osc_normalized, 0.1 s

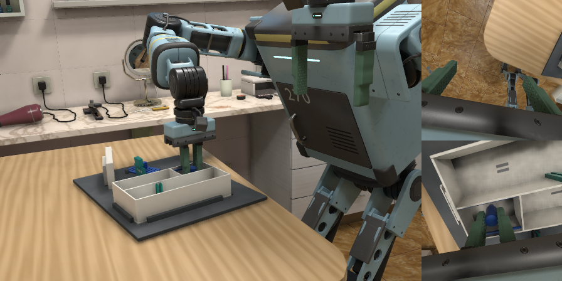R 466 -14 895, 1 -1 -100, 100 5 1, 19. L 452 405 1133, 0 0 -100, 0 -100 0, 110. Base. Camera 926 882 1252, -48 -83 -27, -86 51 -4

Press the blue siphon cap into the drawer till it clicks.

[0.000, 0.000, -0.033, 0.000, 0.000, 0.000, 1.00, 0.000, 0.000, 0.000, 0.000, 0.000, 0.000, -1.00, 0.000, 0.000, 0.000]
